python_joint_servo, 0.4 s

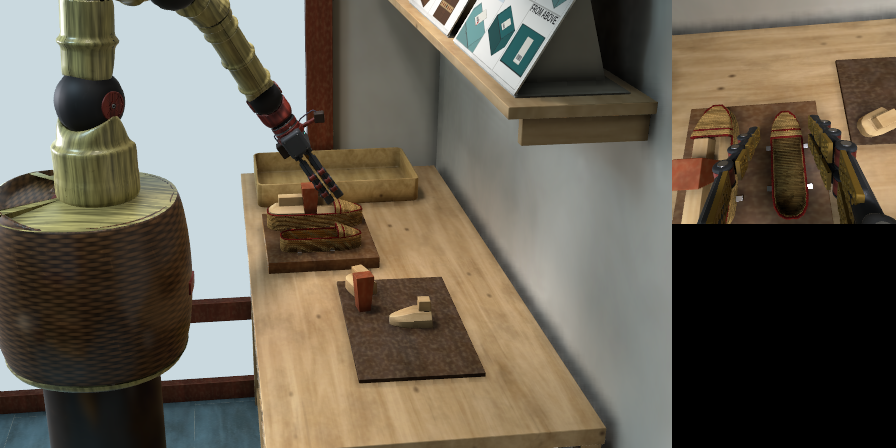R joints -56 5 84 53 120 -29 103, 483 462 184, 55 5 -84, 8 -100 -1, 64. Torso joints 418. Camera 461 -1764 1006, 2 92 -38, 100 -2 0
arm.servo_j([-0.979, 0.086, 1.460, 0.921, 2.093, -0.515, 1.802])
arm.gripper.move(0.064)
torso.move(0.418)

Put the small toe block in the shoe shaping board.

arm.servo_j([-0.792, 0.012, 1.504, 1.011, 2.017, -0.397, 1.755])
arm.gripper.move(0.060)
